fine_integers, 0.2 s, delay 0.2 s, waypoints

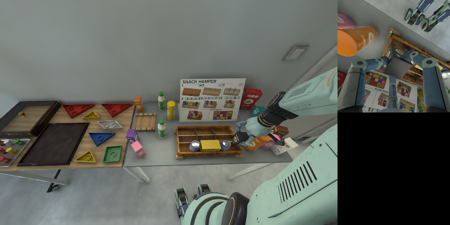R 256 -223 959, 3 1 -100, 15 99 1, 43, tips 0 -22 144, 30 14 146, -31 14 146. Base. Camera 49 200 1490, 62 -9 -78, -14 -99 0
25626,-22308,95930,2351,31000,128,4327,0,-2248,14385,2950,1361,14591,-3090,1401,14581,0,0,0

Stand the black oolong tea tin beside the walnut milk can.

25228,-21971,94259,1756,31120,158,2906,0,-1946,14285,948,1069,13991,-1196,1057,13985,36,1,-2
